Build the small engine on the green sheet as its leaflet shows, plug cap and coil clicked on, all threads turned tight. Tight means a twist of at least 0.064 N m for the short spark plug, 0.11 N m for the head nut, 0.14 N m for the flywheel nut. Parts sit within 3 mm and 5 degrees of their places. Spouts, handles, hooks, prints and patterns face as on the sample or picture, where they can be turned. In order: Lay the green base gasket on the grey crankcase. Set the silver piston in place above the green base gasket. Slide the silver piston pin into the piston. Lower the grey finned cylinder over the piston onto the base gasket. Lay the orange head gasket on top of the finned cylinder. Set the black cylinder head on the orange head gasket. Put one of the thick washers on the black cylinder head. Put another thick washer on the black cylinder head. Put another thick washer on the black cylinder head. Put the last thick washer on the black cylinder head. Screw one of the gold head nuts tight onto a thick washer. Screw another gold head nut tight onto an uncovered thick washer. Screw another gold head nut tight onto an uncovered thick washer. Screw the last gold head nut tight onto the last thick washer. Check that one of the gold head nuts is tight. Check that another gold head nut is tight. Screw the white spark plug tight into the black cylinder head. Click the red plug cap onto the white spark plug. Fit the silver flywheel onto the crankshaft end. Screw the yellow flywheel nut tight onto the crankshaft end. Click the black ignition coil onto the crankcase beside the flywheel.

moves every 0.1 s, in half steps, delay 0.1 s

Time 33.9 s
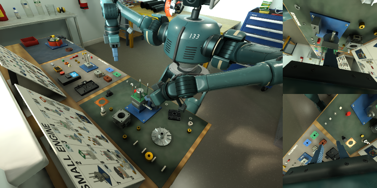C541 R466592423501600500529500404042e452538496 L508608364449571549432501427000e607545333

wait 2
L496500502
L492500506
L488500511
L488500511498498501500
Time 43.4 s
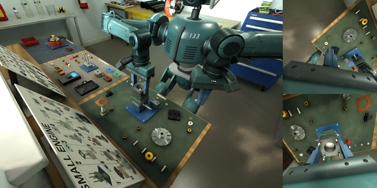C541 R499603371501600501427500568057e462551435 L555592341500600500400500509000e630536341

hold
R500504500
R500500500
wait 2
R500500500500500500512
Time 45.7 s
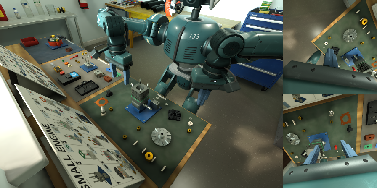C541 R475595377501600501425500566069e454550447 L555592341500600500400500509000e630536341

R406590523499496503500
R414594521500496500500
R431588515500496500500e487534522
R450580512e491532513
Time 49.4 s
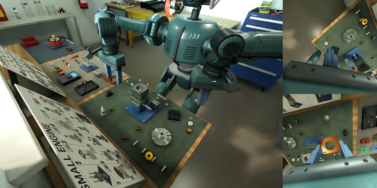C541 R476592377500600501425499566057e455547447 L555591341500600500400500509000e630536341

R605462474
R598478477500504500500
R578502481
R554520486
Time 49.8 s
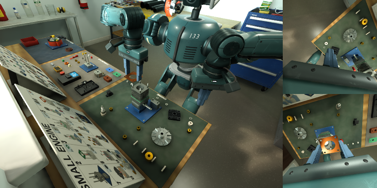C541 R494586372499600501427499568057e462544440 L555592341500600500400500509000e630536341

R528528493
R510526497
R502516499
hold
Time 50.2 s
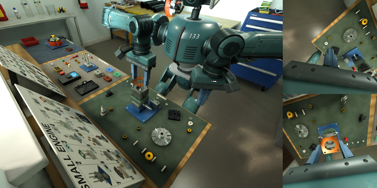C541 R499592371500600501427499568057e464545435 L555592341500600500400500509000e630536341

R500500500
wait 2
R500504500
R500506500
R500510500499500498500
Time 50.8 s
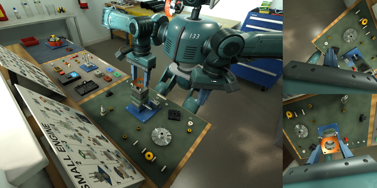C541 R499592371500600501427499568057e464546435 L555592341500600500400500509000e630536341

R500510500
R498510501
R500508500
R500506500
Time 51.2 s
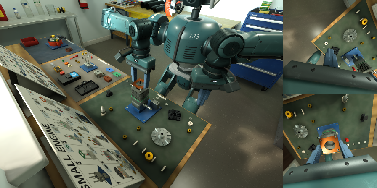C541 R499594371501600500427500568057e463547436 L555592341500600500400500509000e630536341

hold
hold
hold
R500512500
R500522500
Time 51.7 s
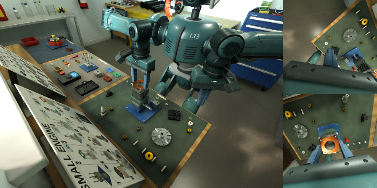C541 R499595371500600500427500568057e463547436 L555592341500600500400500509000e630536341

R500524500
R500518500
hold
R500504500
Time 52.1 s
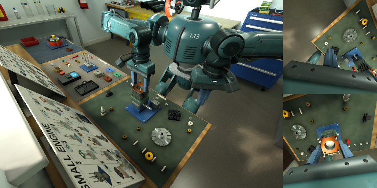C541 R499599371500600500427500568057e462549436 L555592341500600500400500509000e630536341

hold
hold
R500502500500500500511
hold
hold
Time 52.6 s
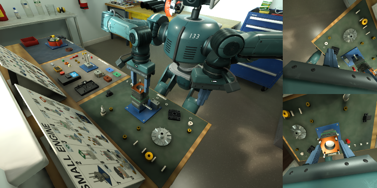C541 R499599371500600500427500568068e462549435 L555592341500600500400500509000e630536341

hold
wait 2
R500484500 L494512510500500500540
R498466501 L486526525500502500540
R496450506 L474552547499504498540
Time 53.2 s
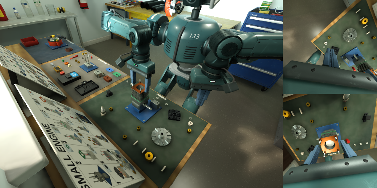C541 R499597371500600500427500568068e462549436 L554593342500600500400500509005e629536341

R491444513500502500500 L465574565499504498540
R476450537500510500500e486468539 L462592571500504500540
R460464563500518500500 L463598568501506502540
R443480587500528500500 L470594556501506502539e429506489
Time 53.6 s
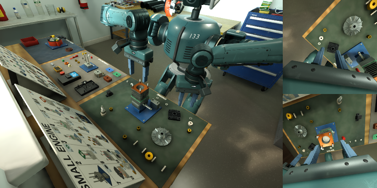C541 R495586378500600500431500573068e460543443 L546612356501600500401501513045e616536338

R433494601502534499500 L478584540e436512490
R431506607502536499500 L488562522500502500500e458514492
R431514607502536499500 L496542509
R433518606501536502500 L499520503
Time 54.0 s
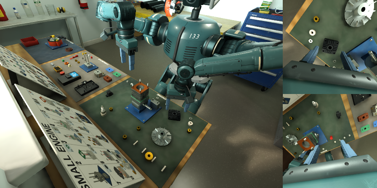C541 R481587400501600500451500587068e449545466 L543625362501600500401501515075e606539336

R432520604501534502500
R441520591502528499500
R452520574502520499500e495522588
R468514552502512499500
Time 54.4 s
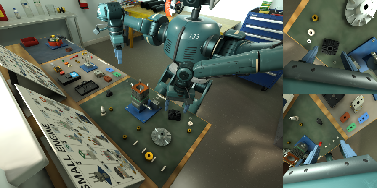C541 R469591419501600500470500595068e446551488 L543626362501600500401501515075e606539336

R480508532
R489504514
hold
hold
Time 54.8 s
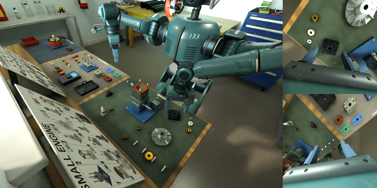C541 R466592423502600500472500596068e446552493 L543626362501600500401501515075e606539336

hold
L500512500
L500524500503500501500e499526489
L500534500e499540485
L499536498e495534487
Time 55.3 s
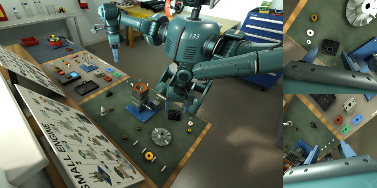C541 R466592423501600501472500596068e446552493 L543629362501600501401501515075e605543334

L500528500e492520493
L500518500
L500510500
hold
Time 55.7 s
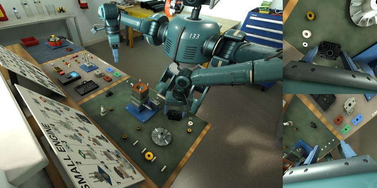C541 R466592423501600501472500596068e446552493 L543635362501600501401500515075e604546333

hold
hold
L500500500500500500475
hold
hold
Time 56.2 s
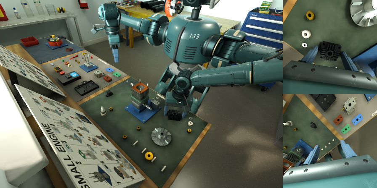C541 R466592423501600501472500596068e446552493 L543635362501600501401500515067e604546333

hold
hold
hold
hold
L500500500500500500490
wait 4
L500484500
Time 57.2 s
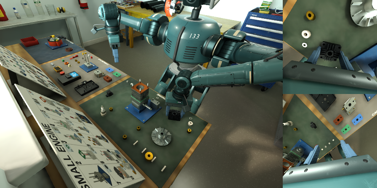C541 R466592423501600501472500596068e446552493 L543635362501600501401500515058e604546333

L500464500500496500500
L496434500500480500500
L492412502500460500500
L481396503500438500500e508444525
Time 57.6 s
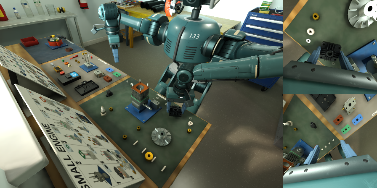C541 R466592423501600501472500596068e446552493 L543623362500600501400500501058e607541335

L470390506500424500500
L452392511499418498500
L439402513499420498500
L420412516500430500500
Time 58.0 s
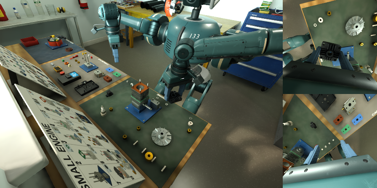C541 R467592423501600501472500596068e446552493 L533601364501600500415501447058e603528342

L406422518501444502500
L394440520501468502500
L388458523500488500500
L401484521
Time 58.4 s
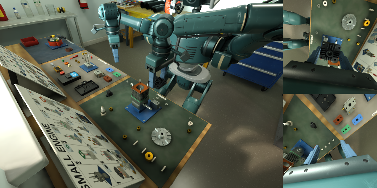C541 R466592423501600501472500596068e446552493 L512588368501600501432501427058e584523350

L420504516
L453518508
L479524502
L495516498
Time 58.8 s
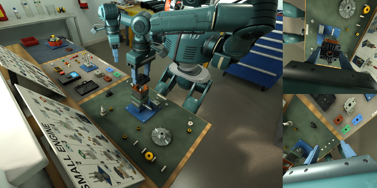C541 R466592423501600501472500596068e446552493 L501590370501600501432501427058e573525353

hold
L500500500
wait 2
L502504499
L503508501501500502500
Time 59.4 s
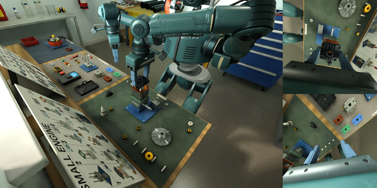C541 R466592423501600501472500596068e446552493 L501591370500600501432501427058e573525353

L500510500
L500508500
L500508500
L500508500
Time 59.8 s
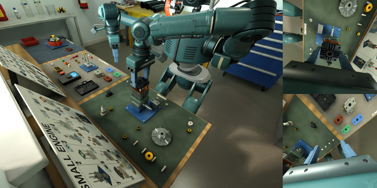C541 R466592423501600501472500596068e446552493 L501593370500600501432500427058e573526352

L500506500
hold
hold
hold
L500510500
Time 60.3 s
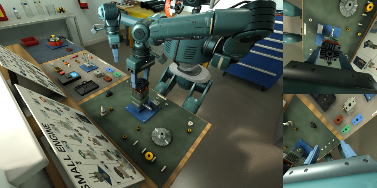C541 R466592423501600501472500596068e446552493 L501594370499600501432500427058e573526352

L500520500
L500524500
L500516500
L500508500
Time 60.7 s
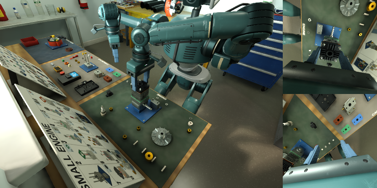C541 R466592423501600501472500596068e446552493 L501598370500600501432500427058e572528352

hold
hold
L500502500500500500511
hold
hold
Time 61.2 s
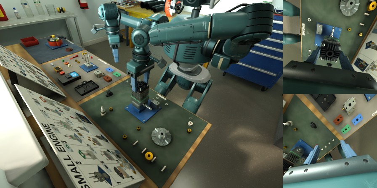C541 R466592423501600501472500596068e446552493 L501598370500600501432500427068e572528352

hold
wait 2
L500482500
L501460502
L504434504500504500500
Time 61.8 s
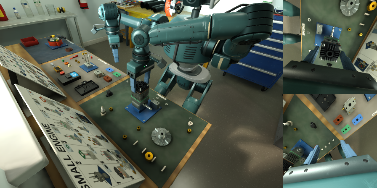C541 R466592423501600501472500596068e446552493 L501596370500600501432500427069e573527352

L512424510500510500500
L524440521500520500500
L539472536500526500500e528478506
L552516554499538498500
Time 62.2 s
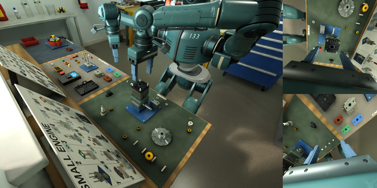C541 R466592423501600501472500596068e446552493 L504583373499600501425500434069e578522354

L563552562497548499500
L563584562500554500500
L558600558500556500500
L549612549499558498500
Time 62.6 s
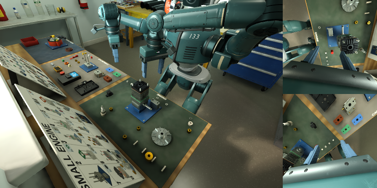C541 R466592423501600501472500596068e446552493 L515593385500600500409500458069e581522351

L540616540499556498500
L531612529502548499500
L518598518502534499500
L508570507500520500500
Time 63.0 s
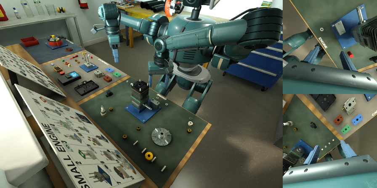C541 R466592423501600501472500596068e446552493 L525619394500600500400500500069e574533347

L504542503
L500518500
hold
hold
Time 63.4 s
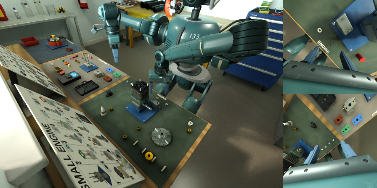C541 R466592423501600501472500596068e446552493 L525627394500600500400500505069e571536347

L500500500
L500502500500500500460
L500512500500500500460
L498524501500500500460
L497532499
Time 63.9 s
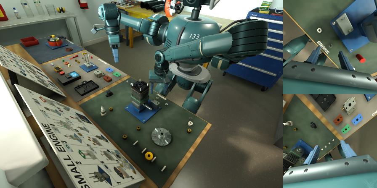C541 R466592423501600501472500596068e446552493 L525628394500600500400500505054e571536347

L497534499
L500528500500498500500
L500520500
L500510500
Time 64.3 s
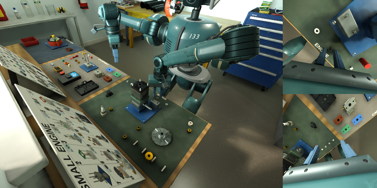C541 R466592423501600501472500596068e446552493 L525634394500600500400500504023e567540347

hold
hold
L500502500500500500487
hold
hold
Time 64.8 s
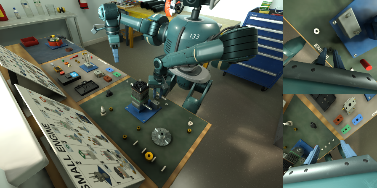C541 R467592423501600501472500596068e446552493 L525635394500600500400500504015e567540347

hold
hold
L500502500500500500495
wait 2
L500486500
L497464499
L488432495
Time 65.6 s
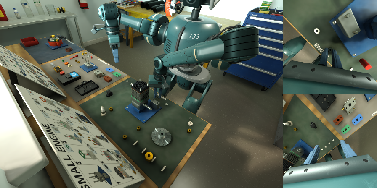C541 R466592423501600501472500596068e446552493 L525632394500600500400500505014e569538347

L476408488500498500500
L462390479500494500500
L452382471500492500500
L443382468500494500500
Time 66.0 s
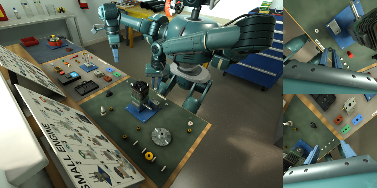C541 R466592423501600501472500596068e446552493 L518610390500600500400500501014e575531348

L440388465500494500500
L440404465499494498500e488476524
L443424466500494500500e479484524
L452456473e478494518
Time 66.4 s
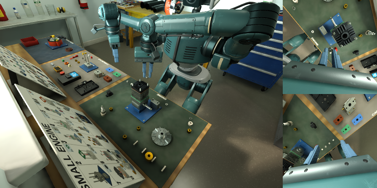C541 R466592423501600501472500596068e446552493 L505590383501600500400501497014e573526352

L463488481500498500500
L478514488
L490524494
L499518498
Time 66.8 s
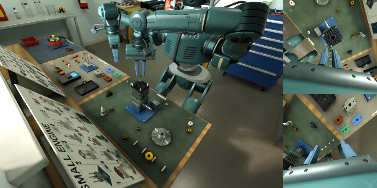C541 R466592423501600501472500596068e446552493 L500590380501600500400501496014e570528353

hold
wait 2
L500504500
L500510500
L500512500
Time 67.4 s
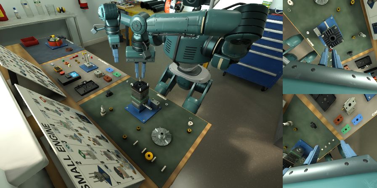C541 R466592423501600501472500596068e446552493 L500592380501600500400501496014e569529353

L500512500
L500512500
L500514500
L500512500
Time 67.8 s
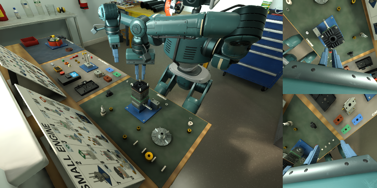C541 R466592423501600501472500596068e446552493 L500594380501600500400501496014e569530353

L500510500
L500506500
hold
hold
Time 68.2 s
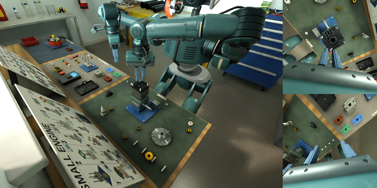C541 R466592423501600501472500596068e446552493 L500596380501600500400501496014e569530352

L501502502500500500510
L501502502500500500506
hold
hold
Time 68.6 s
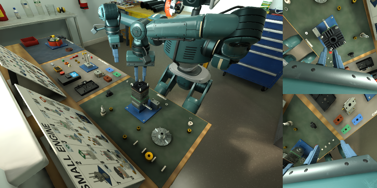C541 R466592423501600501472500596068e446552493 L500596380501600500400501496020e569530352

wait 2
L500486500
L502470499
L506456499500502500500
L518456500500506500500
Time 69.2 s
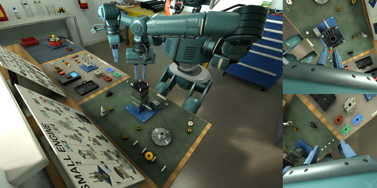C541 R466592423501600501472500596068e446552493 L501591380501600500400501497020e570528353

L537476502500516500500
L555504503500524500500
L573538503500536500500
L585564504500546500500
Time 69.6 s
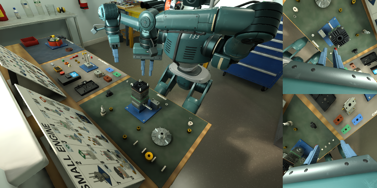C541 R466592423501600500472500596068e446552493 L512591381500600500401500513020e578528349

L587582503500552500500
L582588503500554500500
L577594501502554499500
L569594503502552499500
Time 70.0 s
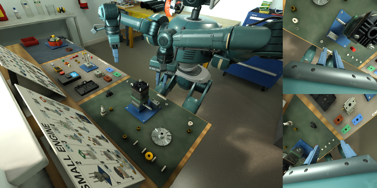C541 R466592423502600500472500596068e446552493 L529609382500600500413500550020e589536340

L553586502500540500500e516538478
L538574503499528498500e503528487
L521556501499516498500
L509536500
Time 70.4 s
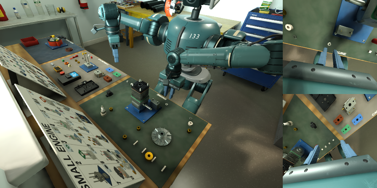C541 R466592423501600501472500596068e446552493 L538625382501600500427500568020e590543336

L502516499
hold
hold
hold
L500512500500500500503
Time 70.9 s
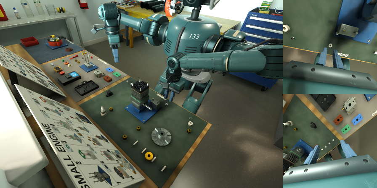C541 R466592423501600501472500596068e446552493 L538627382501600500427500568020e590544336

L500524500
L500534500
L497534499
L500528500
